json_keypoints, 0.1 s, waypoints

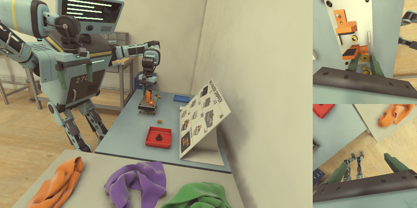R 407 -288 293, 0 0 -100, 0 -100 0, 110. L 454 177 103, 0 -1 -100, -100 -6 0, 32. Base. Camera 988 -684 531, -42 79 -45, 87 50 7
{"right": {"points": [407.1, -288.1, 413.4, 407.4, -223.0, 293.5, 407.5, -353.0, 293.4]}, "left": {"points": [453.5, 177.9, 222.8, 427.8, 175.5, 102.7, 480.0, 178.5, 102.9]}, "base": [0.0, 0.0, 0.000]}

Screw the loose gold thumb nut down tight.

{"right": {"points": [406.7, -287.7, 414.0, 406.8, -222.7, 294.0, 406.8, -352.7, 294.0]}, "left": {"points": [453.0, 178.0, 222.5, 427.5, 172.9, 102.5, 479.2, 181.0, 102.6]}, "base": [-0.7, -0.1, 0.000]}
